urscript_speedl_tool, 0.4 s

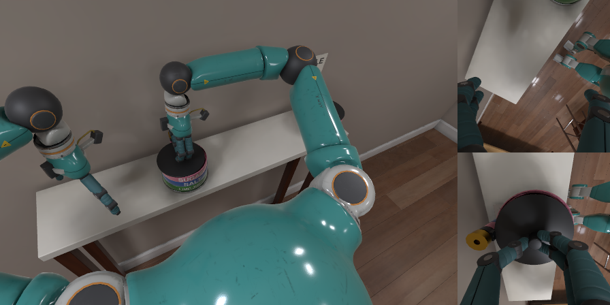R -110 545 477, -5 100 -5, 51 -2 -86, 12, tips 0 -15 145, 12 14 146, -12 13 147. L -291 500 309, 0 100 -1, 85 0 -53, 126, tips 0 88 137, 12 -87 138, -12 -87 138. Base. Camera 651, 4 75 66, 100 -6 0

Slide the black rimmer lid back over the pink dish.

speedl(in_tool([0.018, 0.003, 0.000, -0.01, 0.00, -0.22]), a=5) # right
rq_move(255) # right
set_thumb([0.000, 0.000, 0.000]) # right
set_index([0.000, 0.000, 0.000]) # right
set_middle([0.000, 0.000, 0.000]) # right
speedl(in_tool([0.000, 0.000, 0.000, 0.00, 0.00, 0.00]), a=5) # left
rq_move(0) # left
set_thumb([0.000, 0.000, 0.000]) # left
set_index([0.000, 0.000, 0.000]) # left
set_middle([0.000, 0.000, 0.000]) # left
set_base([0.000, 0.000, 0.000])
